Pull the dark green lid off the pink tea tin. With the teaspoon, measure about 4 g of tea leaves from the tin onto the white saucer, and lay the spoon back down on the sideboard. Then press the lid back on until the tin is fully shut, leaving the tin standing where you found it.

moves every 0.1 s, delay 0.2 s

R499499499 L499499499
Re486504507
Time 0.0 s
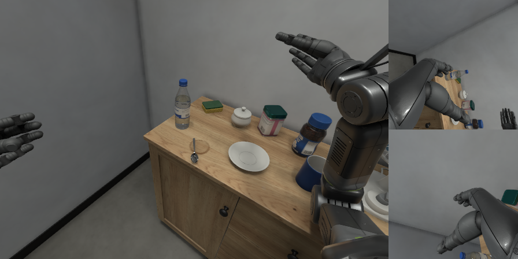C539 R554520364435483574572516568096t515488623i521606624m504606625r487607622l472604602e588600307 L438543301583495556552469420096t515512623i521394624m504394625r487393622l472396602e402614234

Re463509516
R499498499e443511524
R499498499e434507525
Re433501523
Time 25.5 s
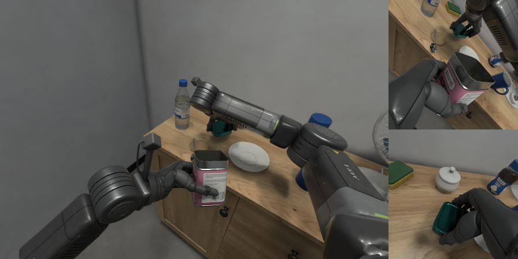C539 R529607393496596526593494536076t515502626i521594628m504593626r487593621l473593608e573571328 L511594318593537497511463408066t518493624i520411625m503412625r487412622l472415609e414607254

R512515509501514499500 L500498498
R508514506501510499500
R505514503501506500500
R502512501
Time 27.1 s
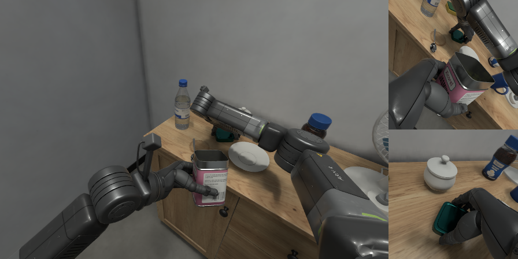C539 R535620399503596529599494510077t515501626i521594627m504593626r487593622l473593608e566576329 L511594318593537497511463408066t518493624i520411625m503412625r487412622l472415609e414607254

Rt499500500m500502500r500503500l500502499
Rt499499500m500502500r500504500l500503499
Rt499494499i500503499m500507500r500508500l500504498
Rt499490498i500507498m500511500r501508500l500508496
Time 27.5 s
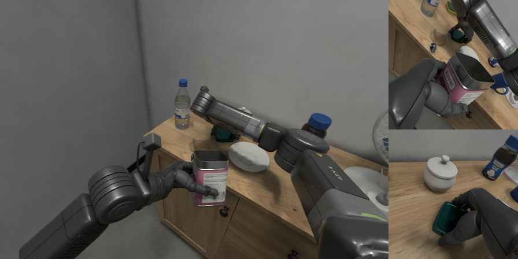C539 R535620399503596529599494510082t515499626i521596627m504596626r487596622l473596606e566576329 L511594318593537497511463408066t518493624i520411625m503412625r487412622l472415609e414607254

Rt500489497i500511497r501507500l499507496
R500499498500500499500t500489496i500509497r500505500
Rt500492497
Rt500497499
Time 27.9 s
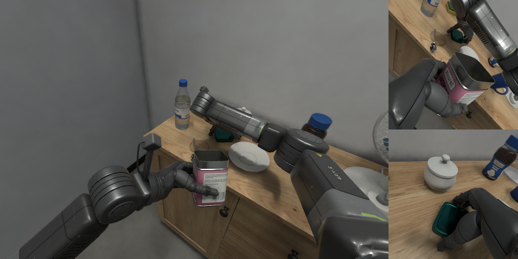C539 R535620398503596529599494510096t515488623i521604625m504606626r488605622l472601604e566576329 L511594317593537497511463408066t518493624i520411625m503412625r487412622l472415609e414607254

R499498499t500502501
hold
Rt500503501
hold
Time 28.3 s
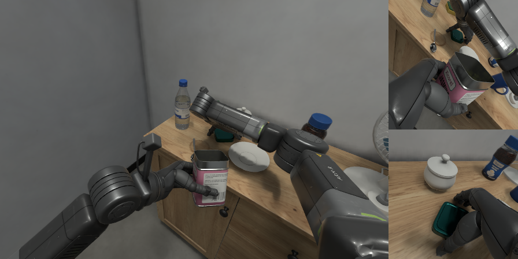C539 R535621398504596529599493510096t515486622i521605624m504606626r487607622l472601604e566576329 L511594317593537497511463408066t518493625i520411625m503412625r487412622l472415609e414607254

R500496499
R500490499
R500483499
R500475498
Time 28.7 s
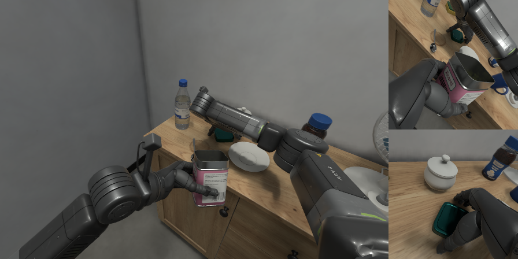C539 R535619398504596529599493510096t515488623i521605624m504606626r487607622l472601604e566576329 L511594317593537497511463408066t518493625i520411625m503412625r487412622l472415609e414607254

R500472498
R500474499
R500480499
hold
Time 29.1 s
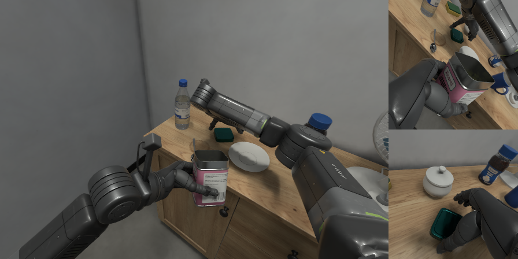C539 R536610398504596529599493510096t515488623i521605624m504606626r487607622l472601604e567572330 L511594317593537497511463408066t518493625i520411625m503412625r487412622l472415609e414607254

hold
R499498499
hold
hold
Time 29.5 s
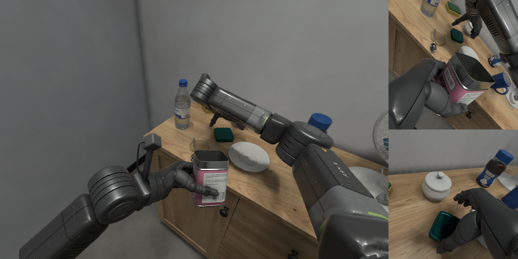C539 R536608398504596529599493510096t515488623i521605624m504606626r487607622l472601604e567571330 L511594317593537497511463408066t518493624i520411625m503412625r487412622l472415609e414607254

hold
hold
hold
hold
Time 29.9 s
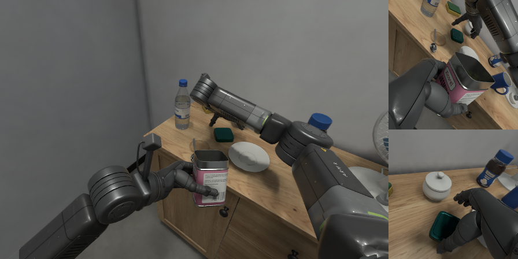C539 R535608398504596529599493510096t515488623i521605624m504606626r487607622l472601604e566571330 L511594317593537497511463408066t518493625i520411625m503412625r487412622l472415609e414607254

hold
hold
hold
hold
hold
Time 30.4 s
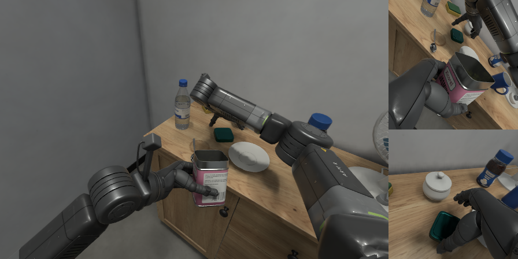C539 R535608398504596529599493510096t515488623i521605624m504606626r487607622l472601604e566571330 L511594317593537497511463408066t518493625i520411625m503412625r487412622l472415609e414607254

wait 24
Ri499500500m500492500r500498500
Ri497500500m500464492r500475500l500494503
Ri496500500m502443470r501444483l503465503
Ri496500500m503451453r502441458l507440481
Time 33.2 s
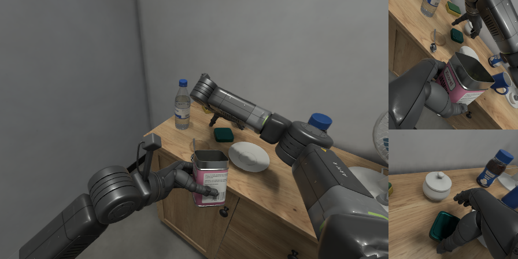C539 R535608398504596529599493510096t515488623i520605624m504601626r487605622l472601604e566571330 L511594317593537497511463408066t518493625i520411625m503412625r487412622l472415609e414607254

Rm503475459r503463446l506449456
Rl504476456
Rm500499493l500497476
Rr500500496l500500494
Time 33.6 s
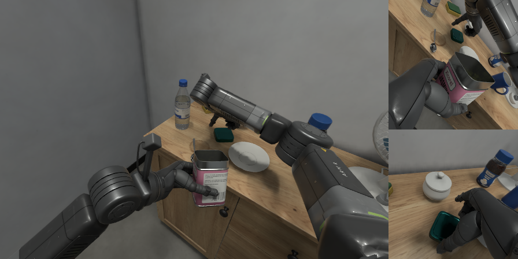C539 R535608398504596529599493510072t515488623i516606624m506545582r489541582l478541586e566571330 L511594317593537497511463408066t518493625i520411625m503412625r487412622l472415609e414607254

Rm500500499l501500498
Rl501500498
R499498498500497500500t500510501i499496501l500501497
R497496496500492500500t500515502i499490502
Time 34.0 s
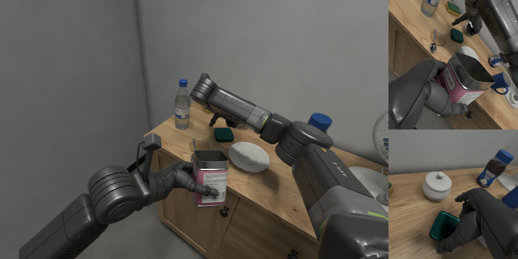C539 R535608398504596529599493510072t515488623i516606624m506544575r490540566l479538563e566571330 L511594317593537497511463408066t518493625i520411625m503412625r487412622l472415609e414607254

R495495494501485500500t500515501i500489501e518495496
R493493492501477501500t500512500i500487500
R492492491501472501500t500511500i500489500
R490491490501467501500t500513500i500488500
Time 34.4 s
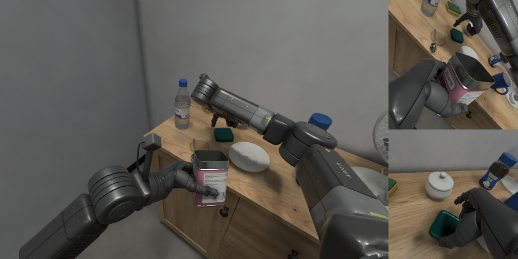C539 R534607397500596529597493524051t515503625i515594626m506544575r490540566l478539560e573570328 L511594317593537496511463408066t518493625i520411625m503412625r487412622l472415609e414607254

R488492489501465501500t500513500i500488500
R488493489501464502500t500511500i500489500
R488494489501464502500t500509500i500488500
R489495490501463502500t500501500i500495500
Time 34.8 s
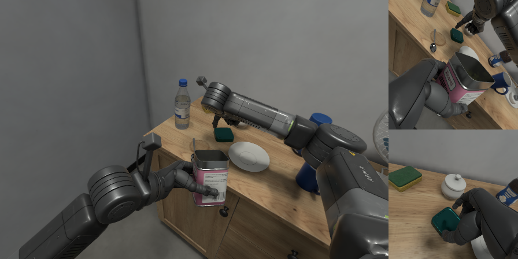C539 R530604394486595527578494563028t515518625i515579625m506544575r490540566l478539560e585568323 L511594317593537496511463408066t518493624i520411625m503412625r487412622l472415609e414607254

R488496490500463502500t501508498i501489498m500500499r500500499l500500499e531489481
R488497491500464502500t500500499i500498500m501500500r500500501l501500500
R488497491500464502500t500503500i500497500m500500501r500500501
R488499491500464502500t500511498i501489498m500500499r500500499l500500499
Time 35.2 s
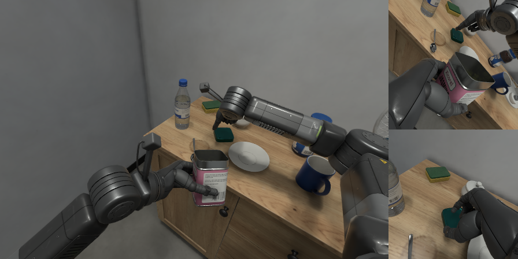C539 R524603390473595517539495592015t516525624i516568625m506544574r490540565l478539559e596565316 L511594317593537496511463408066t518493625i520411625m503412625r487412622l472415609e414607254

R488500491500463502500t500499501i500499500m499500500r500500499l500501500
R488500491499464502500t500501500i500498500l500501500
R487500491499464502500t500496501i499505501m500500501r500500501l500500501
R486501492499464502500
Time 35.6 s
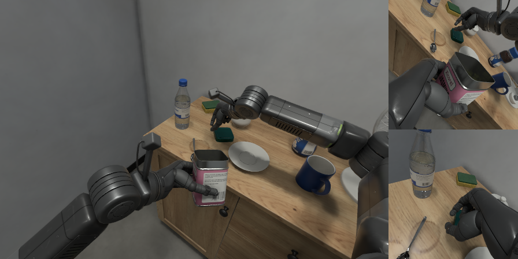C539 R519603386466594501492496600009t516529624i516563624m506544574r490540565l479539559e601564312 L511594317593537497511463408066t518493625i520411625m503412625r487412622l472415609e414607254

R486502492499463502500
R485502491499463502500
R486503490499463502500
R485504490499463501500
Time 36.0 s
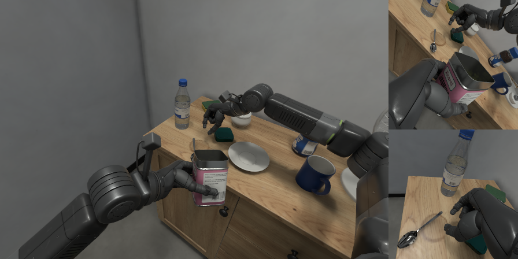C539 R515604383467593485452497588012t515527624i515566625m506544575r490540566l478539560e599565314 L511594317593537497511463408066t518493625i520411625m503412625r487412622l472415609e414607254

R485506490499463501500
R484507490499463500500e460507522
R485507490499464500500
R486507491499467500500
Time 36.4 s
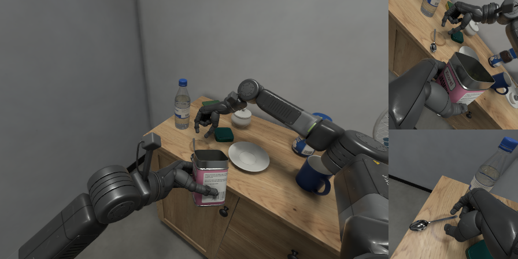C539 R509607379478592468413497550012t515527624i515566625m506544575r490540566l478539560e585570323 L511594317593537497511463408066t518493625i520411625m503412625r487412622l472415609e414607254

R488507491499471500500
R490506493499477500500
R493503495500485500500
hold
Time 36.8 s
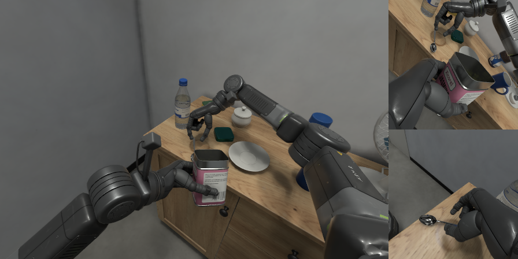C539 R505610375493591460401497510012t515527624i515566625m506544575r490540566l478539560e569571329 L511593317593537497511463408066t518493624i520411625m503412625r487412622l472415609e414607254

hold
R501498498500499499500
hold
R499499499
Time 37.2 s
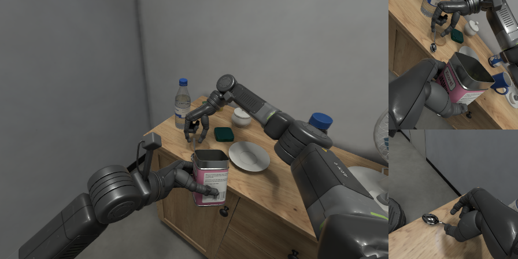C539 R504611375497591459400497500012t515527624i515566625m506544575r490540566l478539560e566571330 L511593317593537497511463408066t518493625i520411625m503412625r487412622l472415609e415607254

R499499499
hold
hold
hold
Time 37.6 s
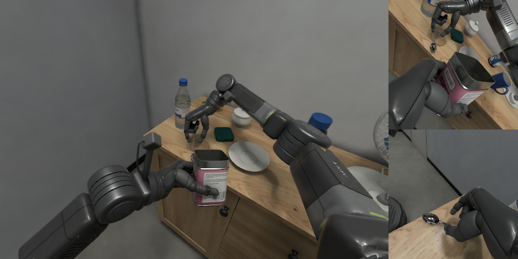C539 R504611375498591459400498499012t515527624i515566625m506544575r490540566l478539560e565571330 L511593317593537496511463408066t518493624i520411625m503412625r487412622l472415609e414607254

hold
hold
hold
hold
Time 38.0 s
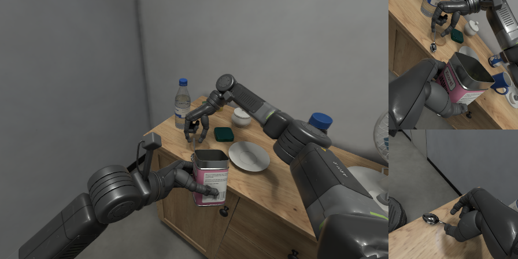C539 R504611375498591459400498499012t515527624i515566625m506544575r490540566l478539560e565571330 L511593317593537497511463408066t518493625i520411625m503412625r487412622l472415609e414607254

hold
hold
hold
hold
